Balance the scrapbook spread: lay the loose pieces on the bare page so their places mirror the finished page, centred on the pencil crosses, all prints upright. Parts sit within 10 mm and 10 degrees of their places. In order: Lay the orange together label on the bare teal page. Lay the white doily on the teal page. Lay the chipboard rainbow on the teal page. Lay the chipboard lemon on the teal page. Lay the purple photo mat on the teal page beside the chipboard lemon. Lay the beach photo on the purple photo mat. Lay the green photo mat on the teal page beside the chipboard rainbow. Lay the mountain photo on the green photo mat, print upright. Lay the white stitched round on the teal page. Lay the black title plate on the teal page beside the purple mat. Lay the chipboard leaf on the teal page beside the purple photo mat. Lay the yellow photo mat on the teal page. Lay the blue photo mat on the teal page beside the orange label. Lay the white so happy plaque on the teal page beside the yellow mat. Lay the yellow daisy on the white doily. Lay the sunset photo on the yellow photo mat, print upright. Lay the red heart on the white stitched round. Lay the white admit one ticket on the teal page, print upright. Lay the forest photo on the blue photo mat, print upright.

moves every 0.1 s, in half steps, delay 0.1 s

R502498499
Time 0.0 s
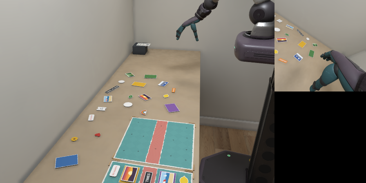C526 R577590619500600500407500536096t515488623i521606624m504606625r487607622l472604602e617464568

Rm500498500
Ri498500500m500481499r500489501l500498501
Ri496500500m500456485r500458494l502476507
Ri495500500m502444462r502436467l506446496
R502500500m502457456r503447447l507438468
Ri498500500m502481467r502475452l504460454
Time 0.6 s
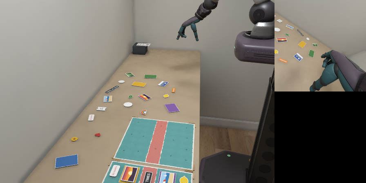C526 R577590619500600500407500536077t515488623i517605624m505554601r488552605l476565606e617464567

Rm501495486
Rm500498493l500500483
Rt500501500i499499500m500500495r500500498l501500495
R501500496t500511501i499489501l501500497
R500500494t500512501
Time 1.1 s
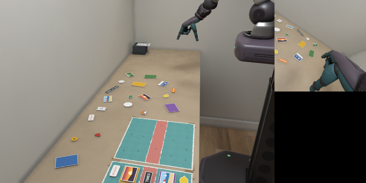C526 R577590619500600500407500536070t515489623i515604624m506543575r490540567l478539561e617464568

R495504486500498500500t500514499i500485496
R487510476t500512494i500487489
R480516464500496500500t500513486i501486483
R473520452500494500500t501511484i501492488
R470522447500492500500t500504491i501497493
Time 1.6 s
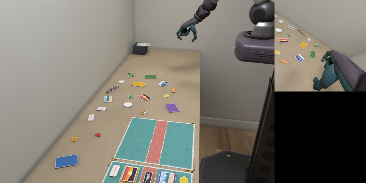C526 R575592615500600500406500535036t515511615i515580612m506544574r490540567l479539560e616464567

R469524445t500501497i499500500l500500499
R469526445500494500500t499503500i500498500m500500499r500501498l500500498
R469526445500494500500t500501500i500500499m500499500r500500499l500500499
R467526444500492500500t500503499i501497499r500500499
R467524442t500505499i500496499m500500497r500500497l501501498
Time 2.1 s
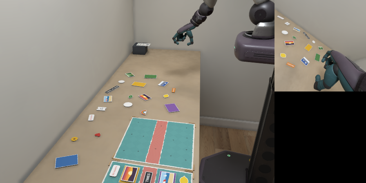C526 R568597604500600500405500530030t515515609i516578608m506544574r490540565l478539559e612466566

R467524442500494502500t501507498i501494498m500500497
R469524445500494502500t501500498i500501499m500500501r500500501l501500501
R469524445500492500500t500497499r500500502l500500502
R469526445500492500500i499504501
R468524447500494500500r500500501l500500501
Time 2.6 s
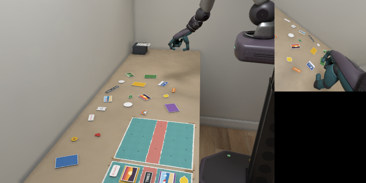C526 R561602592500600500403500526027t516518607i516576607m506543574r490540565l479539559e605468563

R472522449500494500500
R476520457
R480516464500496500500
R487512476
R491506485500498502500
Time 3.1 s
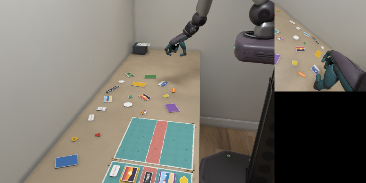C526 R555607583501600500402501522029t516517607i516577608m506543574r490540566l479539560e598471558

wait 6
R504498501
hold
hold
R504498501
hold
hold
hold
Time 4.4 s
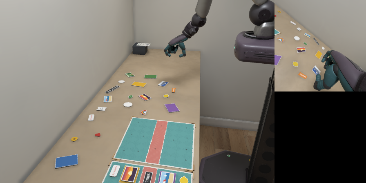C526 R554607582500600500402500522029t516517607i516577608m506543574r490540566l479539560e596472557

R502506499e497508495
R502516499e497518495
R502530499e499532496
R502542500e500544498
R502554500e496556501
R502566500e487564503
